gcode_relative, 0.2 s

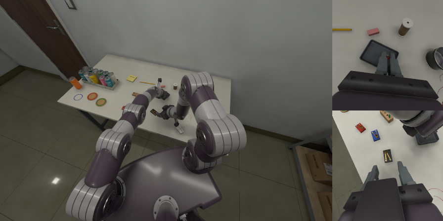R 438 -148 890, 63 33 -70, 46 -89 -1, 56. L 630 -239 854, 48 -49 -73, -72 -69 0, 10. Camera 9 -26 1586, 51 -19 -84, -35 -94 0

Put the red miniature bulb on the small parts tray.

T1 G91 G1 X-0.1 Y-0.7 Z0.2
T2 G91 G1 X0.0 Y0.0 Z0.0 A0.0 B0.0 C0.0 S8.2
